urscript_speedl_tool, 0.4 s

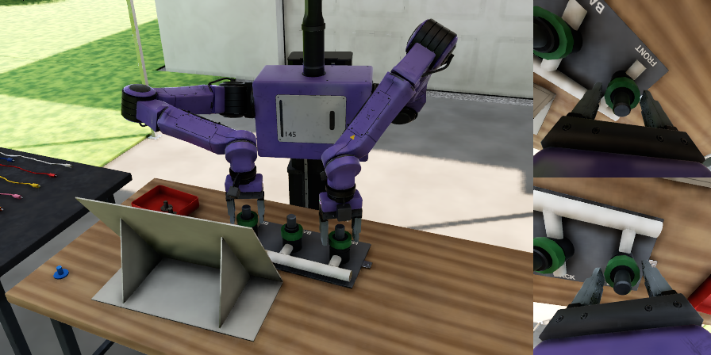R -94 729 1084, 0 100 1, -100 0 4, 67. L 141 728 976, 0 100 0, 100 0 9, 68. Base. Camera 799, -3 49 87, 100 6 0

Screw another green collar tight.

speedl(in_tool([-0.001, -0.001, 0.004, 0.00, 0.00, 0.00]), a=5) # right
rq_move(72) # right
speedl(in_tool([0.000, 0.001, 0.004, 0.00, 0.00, 0.00]), a=5) # left
rq_move(70) # left
set_base([0.000, 0.000, 0.000])
